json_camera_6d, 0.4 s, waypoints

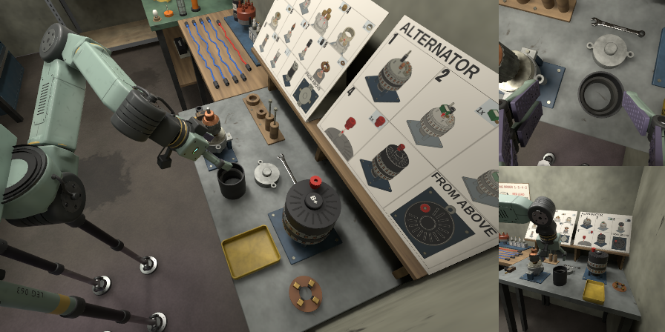R -86 -33 662, 44 22 87, 60 65 -47, 92. Base. Camera 679, -4 -57 -82
{"arm": {"position": [-0.086, -0.033, 0.662], "rotation": [0.670, -0.726, -0.155, 0.597, 0.652, -0.469], "gripper": 0.092}, "base": [0.000, 0.000, 0.000]}

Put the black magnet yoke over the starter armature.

{"arm": {"position": [-0.074, 0.025, 0.691], "rotation": [0.687, -0.711, -0.148, 0.580, 0.660, -0.478], "gripper": 0.092}, "base": [0.000, 0.000, 0.000]}
